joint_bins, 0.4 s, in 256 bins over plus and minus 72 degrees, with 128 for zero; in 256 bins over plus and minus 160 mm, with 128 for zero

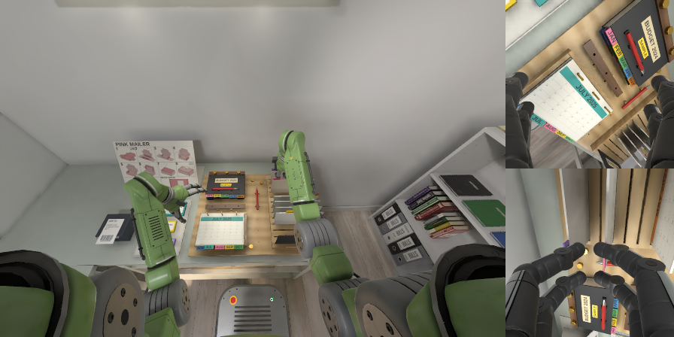R joints -7 6 49 60 135 125 -37, 611 -139 226, 26 1 -97, -97 0 -26, 8, tips 19 -12 146, 18 12 146, -18 12 146, -18 -12 147. L joints 20 -29 58 92 147 136 -100, 450 253 220, 30 -21 -93, 75 -54 37, 126, tips 18 74 147, 18 -74 147, -18 -74 147, -18 74 147. Torso joints 819. Base. Camera 109 0 861, 63 -1 -77, -1 -100 0

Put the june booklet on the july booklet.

140 175 102 85 131 126 118 16 128 128 128 128 128 128 128 128 128 128 128 128 128 127 128 129 128 128 128 255 128 128 128 128 128 128 128 128 128 128 128 128 128 128 128 128
